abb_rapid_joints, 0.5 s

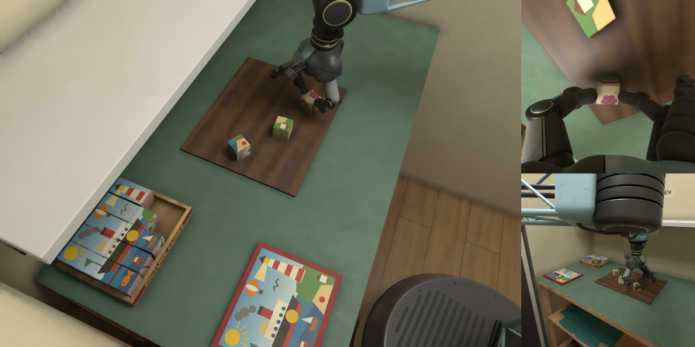R joints 58 89 74 96 -93 72 57, 747 -172 50, 5 -2 -100, 94 -33 5, 32, tips 0 -29 158, 30 116 165, 0 26 160, -30 113 166. Torso joints 616. Camera 482 459 738, 29 -45 -84, -83 -56 1
MoveAbsJ [58.5,88.8,74.1,96.2,-93.0,72.5,57.4], vmax, fine, tool0;
g_MoveTo 32.0;
Set_thumb [0.0,-29.3,158.0];
Set_index [30.3,115.6,164.6];
Set_middle [0.0,26.0,159.9];
Set_ring [-30.3,112.9,165.9];
Set_torso [616.0];

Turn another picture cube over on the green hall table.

MoveAbsJ [59.7,85.0,77.6,102.5,-90.3,75.4,61.2], vmax, fine, tool0;
g_MoveTo 16.9;
Set_thumb [0.0,-28.0,157.6];
Set_index [30.3,110.5,167.4];
Set_middle [0.0,23.3,158.8];
Set_ring [-30.3,110.8,167.3];
